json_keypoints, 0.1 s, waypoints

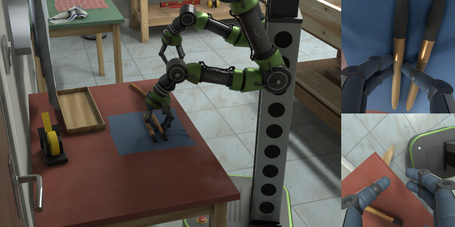R 323 -199 850, 0 0 -100, -99 16 0, 24, tips 0 -21 145, 12 20 147, -12 20 147. L 307 249 778, 0 -12 -99, 92 39 -5, 10, tips 0 13 145, 12 -16 146, -12 -13 147. Base. Camera 27 1803 1650, 13 -88 -46, -99 -14 -1
{"right": {"points": [322.9, -198.7, 970.4, 345.0, -202.3, 850.5, 301.6, -195.3, 850.4], "thumb": [0.0, -21.0, 145.0], "index": [11.5, 20.1, 146.8], "middle": [-11.5, 20.1, 146.8]}, "left": {"points": [306.9, 263.4, 897.1, 321.0, 254.5, 777.3, 293.1, 242.9, 778.7], "thumb": [0.0, 12.9, 145.3], "index": [11.5, -15.6, 146.4], "middle": [-11.5, -13.4, 146.8]}, "base": [0.0, 0.0, 0.000]}

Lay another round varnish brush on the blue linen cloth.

{"right": {"points": [323.8, -198.5, 970.3, 345.4, -202.1, 850.3, 302.7, -195.2, 850.2], "thumb": [0.0, -21.1, 144.9], "index": [11.5, 19.6, 147.0], "middle": [-11.5, 19.6, 147.0]}, "left": {"points": [307.3, 263.3, 896.9, 325.5, 256.2, 776.9, 289.0, 240.9, 778.8], "thumb": [0.0, 19.3, 145.1], "index": [11.5, -20.8, 146.4], "middle": [-11.5, -19.2, 146.8]}, "base": [0.0, 0.4, -0.001]}
